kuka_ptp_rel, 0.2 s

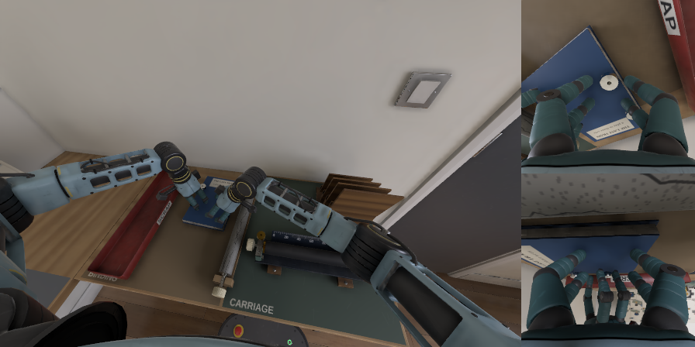R joints 52 -5 -71 72 58 -61 -109, 436 216 45, 6 59 -81, -100 10 0, 58, tips 19 -37 131, 19 37 131, -19 38 131, -19 -38 131. L joints 74 67 -92 104 80 -72 -88, 460 305 39, 6 -4 -100, 60 80 0, 41, tips 19 29 131, 19 -28 131, -19 -28 131, -19 28 131. Torso joints 686. Base. Camera 128 13 586, 67 11 -73, 16 -99 0

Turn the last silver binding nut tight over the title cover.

R: PTP_REL {A1 0.35, A2 0.19, A3 0.22, A4 0.71, A5 0.08, A6 -0.59, A7 0.43}
R: GRIP(57.6)
R: SET_thumb({thumb_x 0.0, thumb_y -1.0, thumb_z 0.4})
L: PTP_REL {A1 2.02, A2 1.37, A3 1.66, A4 1.85, A5 1.64, A6 -3.24, A7 -0.05}
L: GRIP(41.1)
